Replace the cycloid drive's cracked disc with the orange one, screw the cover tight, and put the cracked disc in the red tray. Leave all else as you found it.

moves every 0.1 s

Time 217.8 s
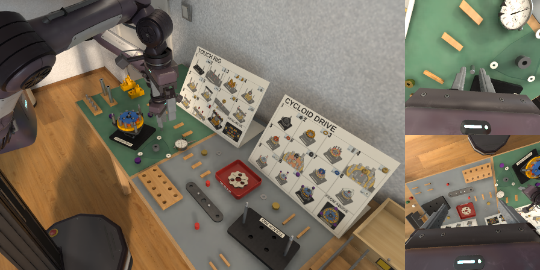C543 R471615409500600500455500589110e426543348 L453702492500600500467500406028e389596508

L498514500
L498508500
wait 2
L498499500500500500472
hold
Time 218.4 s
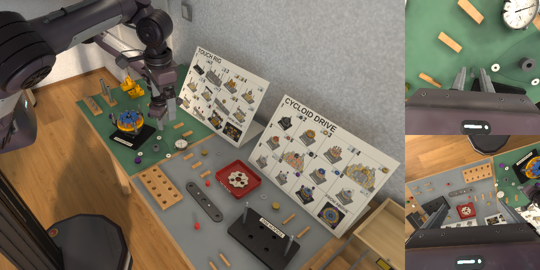C543 R470615409500600500455500589110e426543348 L453705492500600500467500406028e389599507

hold
hold
hold
hold
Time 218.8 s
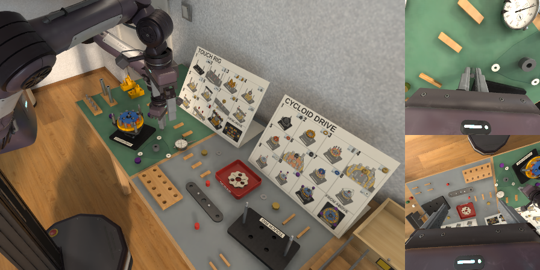C543 R471615409500600500455500589110e426543348 L453706492500600500467500406010e389599507

hold
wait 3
L499487501
L499474501
L498462500
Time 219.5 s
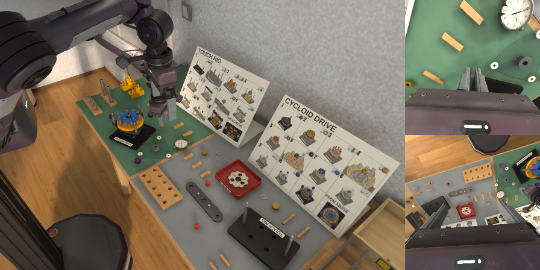C543 R471615409500600500455500589110e426543348 L453700492500600500467500406010e388595508

L497455499
L494451498
L489453494500500500500e491470505
L481459489500502500500e488474508
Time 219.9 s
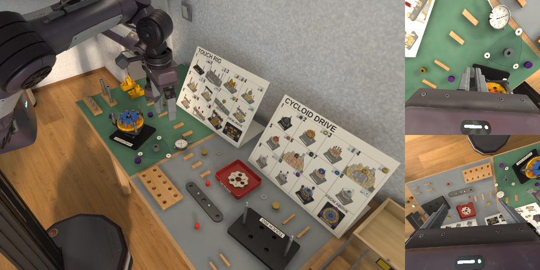C543 R471615409500600500455500589110e426543348 L452682491500600500467500406010e384583512

L472465485500505501500e485479511
L464476480500508501500e484484512
L461486478500510500500
L467500482500509500500
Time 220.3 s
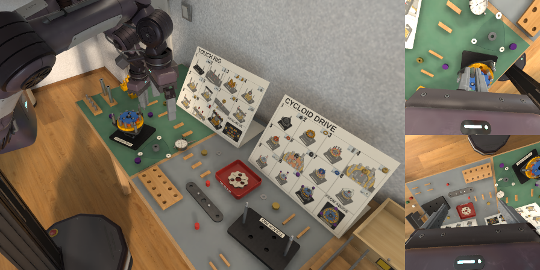C543 R470615409500600500455500589110e426543349 L437669482501600501456501410010e376575518

L476510486499506501500
L487516492499503501500
L496516498500501500500
L499509500
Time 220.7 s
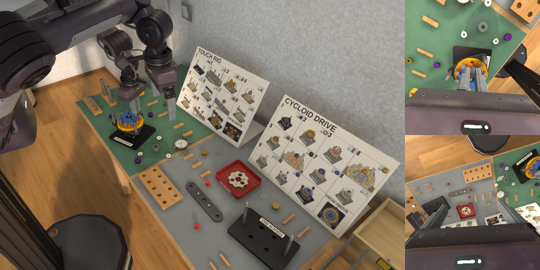C543 R471615410500600500455500589110e426543349 L431675479500600500451500413010e376578520

L499502500
hold
hold
L498507500
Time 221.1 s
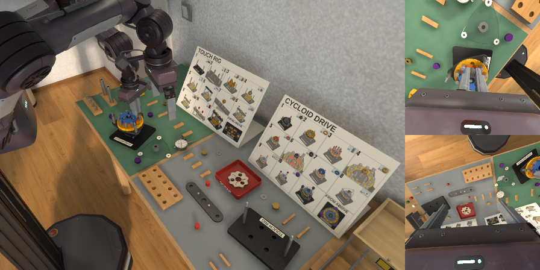C543 R470615409500600500455500589110e426543349 L431675479500600500451500413010e376578520

L499514500500501500500
L499517500
L499516499
L498516499
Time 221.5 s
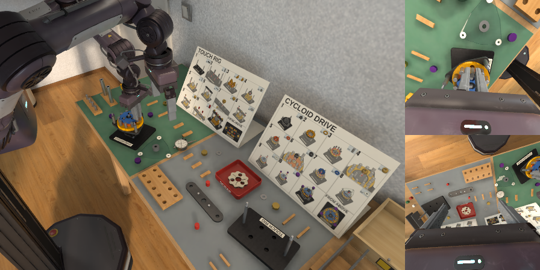C543 R471615410500600500455500589110e426543349 L431683478500600500451500413010e377582520

L498514500
L499509500
hold
hold
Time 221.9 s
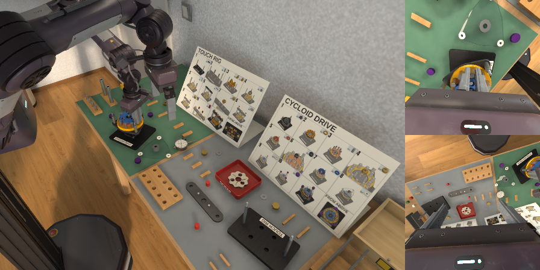C543 R470615409500600500455500589110e426543349 L431687478500600500450500413010e378584519

L498500500500500500515
L498500500500500500508
hold
R498499500
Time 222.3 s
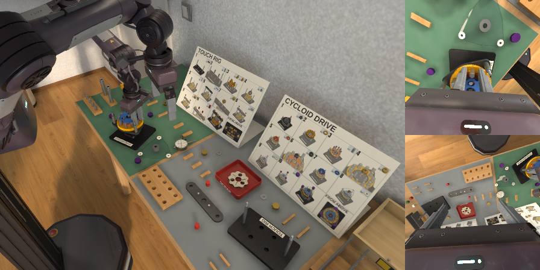C543 R471615409500600500455500589110e426543349 L431687478500600500450500413025e378584519

hold
hold
hold
hold
L499488501
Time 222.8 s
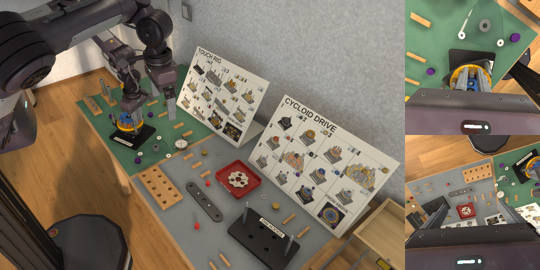C543 R470615409500600500455500589110e426543349 L431686478500600500450500413018e378584519

L500476499500499500536
L507470492500494500500
L514472484500489500500
L524486476500481500500e521497475
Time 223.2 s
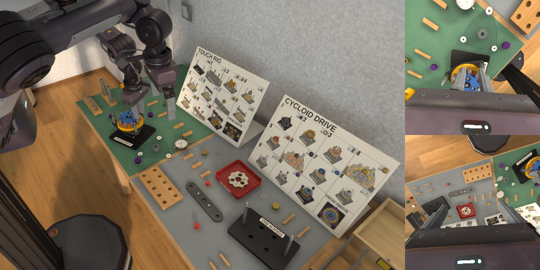C543 R470614410500600500455500589110e426543349 L435675474500600500462500408034e379579517

L530505471500474500500
L528521472500477500500
L522532477500484499500
L513540486500491499500
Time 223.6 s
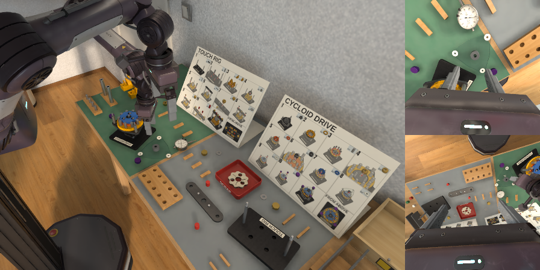C543 R471615409500600500455500589110e426543349 L447685462500600500491500400054e390586504

L506543493
L502538498
L500528500
L499515501
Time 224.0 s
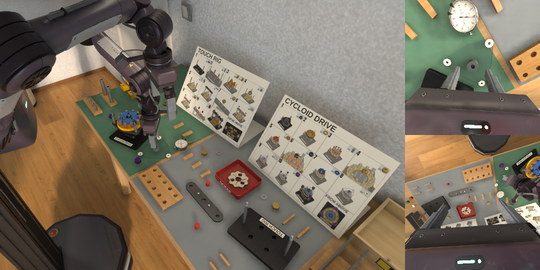C543 R470615409500600500455500589110e426543349 L449700461500600500493500400054e394597499

hold
hold
hold
L498507500
L499516500
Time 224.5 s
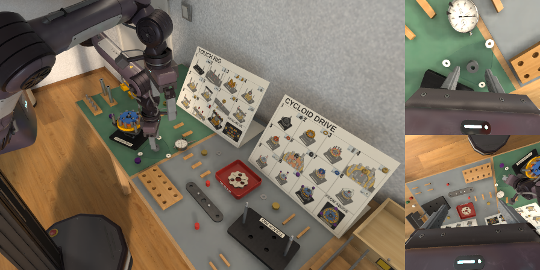C543 R470615409500600500455500589110e426543349 L449701461500600500492500400054e394598499

L499519500
L499517501501500500500
L498510500
hold
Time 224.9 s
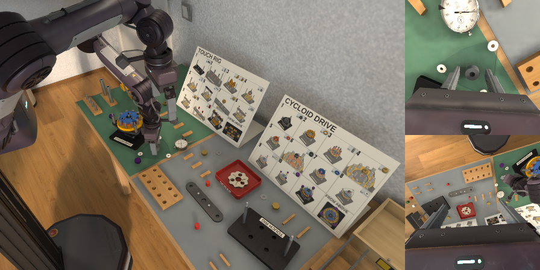C543 R471615409500600500455500589110e426543349 L449709461500600501492501400054e395603496

hold
L498499501500500500460
L499499501500500500460
L499500501500500500460
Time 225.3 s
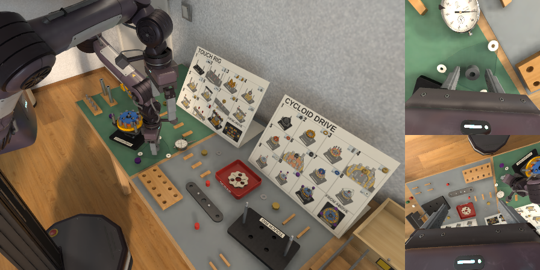C543 R470615409500600500455500589110e426543349 L449709461500600501492501400047e395603496

hold
L498499500500500500460
hold
hold
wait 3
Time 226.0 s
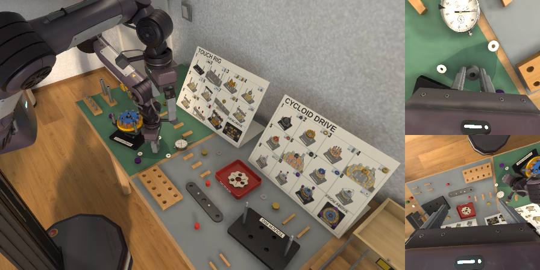C543 R471615409500600500455500589110e426543349 L449709461500600501492501400029e395603496

L499492500
L499484500
L498474500
L498466500
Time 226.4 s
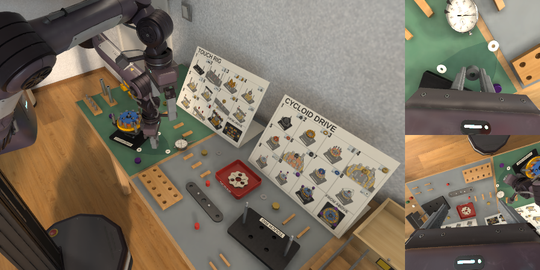C543 R471615409500600500455500589110e426543349 L449701461500600501492501400029e394599498

L499459501
L498456501
L496455501
L494456503500500500500e493468505
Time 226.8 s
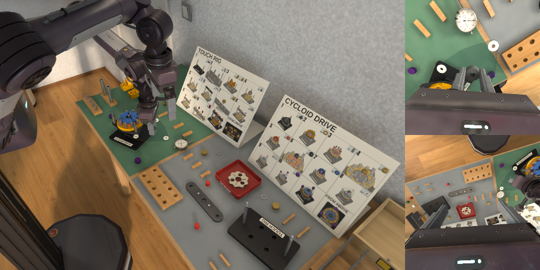C543 R471615409500600500455500589110e426543349 L448682461500600501492501400029e392589502

L486462511500504500500e488465510
L476472519500509500500e481473521
L468485525499513500500e477485528
L465494528499515501500
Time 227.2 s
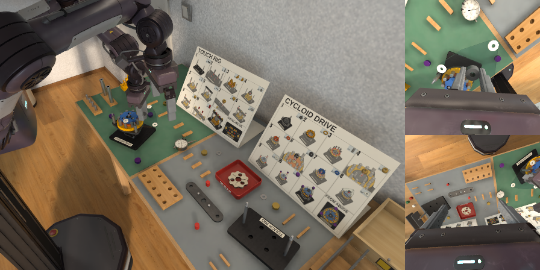C543 R470615409500600500455500589110e426543349 L437672470500600500477500403029e383576511

L464499529500516501500
L464499528500516500500
L466499526500515500500
L471500522500513500500
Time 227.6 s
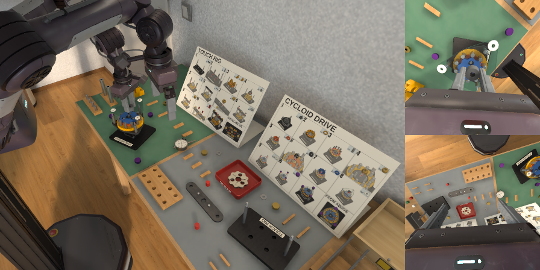C543 R470615410500600500455500589110e426543349 L423672482501600500455500411029e370574523

L482507514500508501500
L493512506
L498509501
hold
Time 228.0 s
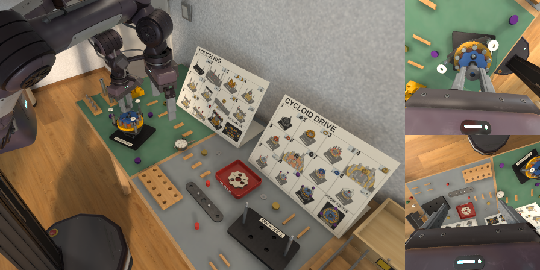C543 R471615410500600500455500589110e426543349 L420676485500600500451500413029e367575526

hold
hold
hold
hold
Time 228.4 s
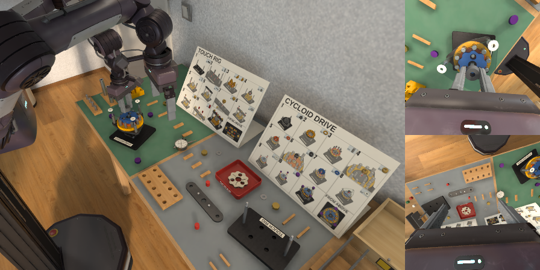C543 R470614409500600500455500589110e426543349 L420676485500600500451500413029e367575526

L500504499
L500509499501500499500
L500510500
L499509500
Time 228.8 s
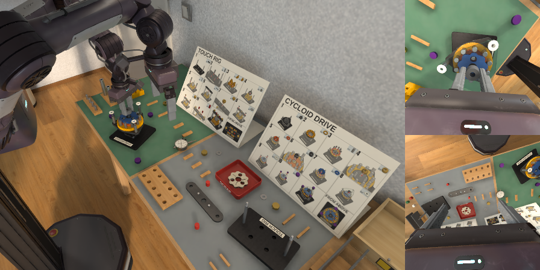C543 R471615410500600500455500589110e426543349 L420679485500600501451501413029e368577526

L499508499
L499507500
L499504500e503500498
hold
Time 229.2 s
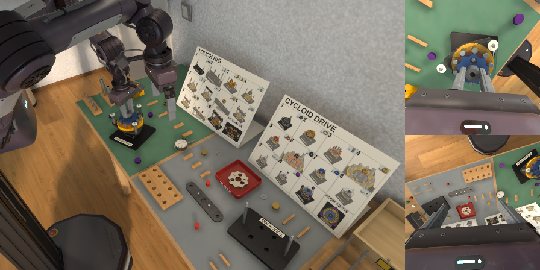C543 R470614410500600500455500589110e426543349 L420682485500600501451501413029e369578526

hold
hold
L499500500500500500515
hold
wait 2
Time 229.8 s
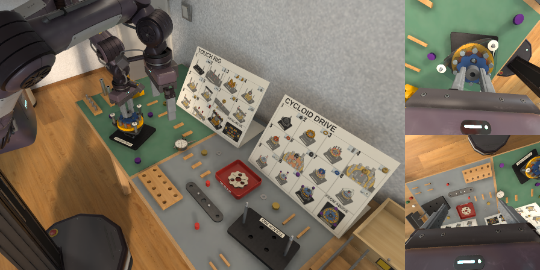C543 R470615410500600500455500589110e426543349 L420682485500600501451501413034e369578526

hold
hold
hold
hold
L498488499
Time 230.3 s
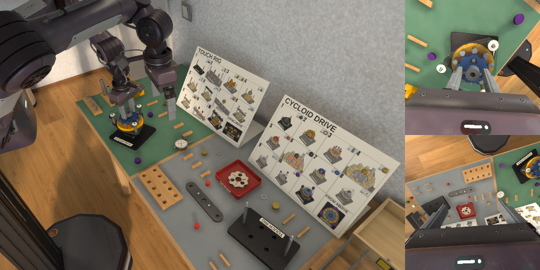C543 R470615410500600500455500589110e426543349 L420682485500600501451501413044e369578526

L499476501500498500500
L505475512500489500500
L511480525499478500500
L516489537499467500500
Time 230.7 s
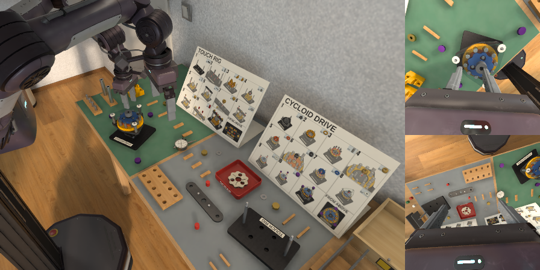C543 R470614409500600500455500589110e426543349 L424672492500600500473500404044e365575527

L519498543500459499500
L520508544500455500500
L519515542500457500500e507516500
L515526535501471500500e511517497
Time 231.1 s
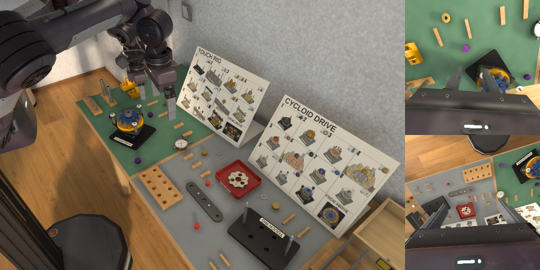C543 R471615410500600500455500589110e426543349 L433677511500600500536500407044e365580529

L511536526501485499500e513521496
L507544515e514524495
L503546508
L500540502
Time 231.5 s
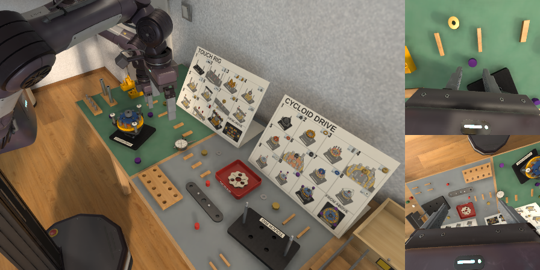C543 R470615410500600500455500589110e426543348 L436696517500600500544500410044e370590528

L499530500
L499516499
hold
L499499499500500500500
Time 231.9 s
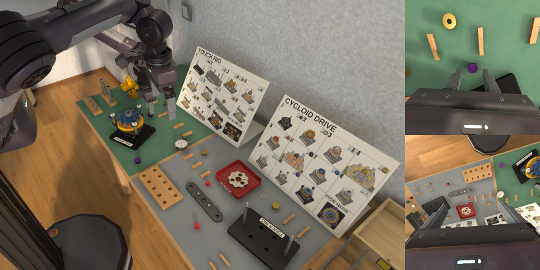C543 R470615410500600500455500589110e426543348 L436702517500600500543500410044e372594527

hold
hold
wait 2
L498500499
L498499498
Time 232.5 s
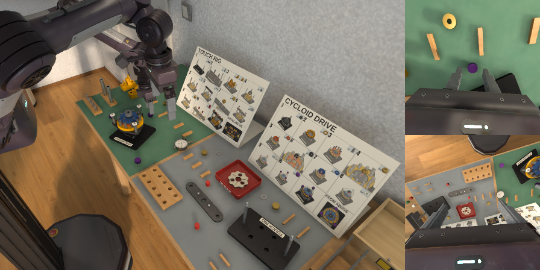C543 R470615410500600500455500589110e426543348 L436702517500600500543500410044e372594527

hold
hold
hold
L499507500
